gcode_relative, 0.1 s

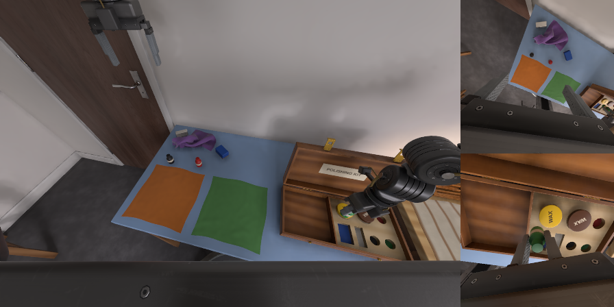R 300 -416 101, 0 1 -100, 16 -99 -1, 29. L 601 265 469, 0 0 -100, 0 -100 0, 110. Base. Head 0 52. Camera 126 0 645, 62 0 -78, 0 -100 0

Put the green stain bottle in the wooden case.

T1 G91 G1 X-8.6 Y-14.7 Z0.5 A0.1 B0.0 C-2.2 S23.9
